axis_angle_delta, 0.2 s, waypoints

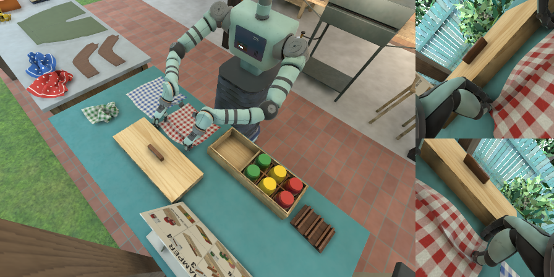R 644 -118 792, -1 0 -100, 100 -3 -1, 33, tips 13 18 104, 18 63 105, 4 63 105. L 647 97 792, -2 -1 -100, -100 4 1, 0, tips 12 -38 102, 18 -44 105, 3 -41 104. Base. Camera 999 469 1646, -45 -33 -83, -67 74 7

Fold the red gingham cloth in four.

right position: 0.0 0.0 -0.2; rotation: 0.30 0.71 0.64 0.3; gripper: 1.6; thumb: 0.1 1.1 -0.2; index: 0.0 -0.9 -0.1; middle: 0.0 -0.4 -0.1
left position: -0.1 0.0 -0.1; thumb: 0.6 -3.0 -1.9; index: -0.3 2.3 -1.3; middle: 0.1 0.9 -0.5
base: 0.0 0.0 0.0
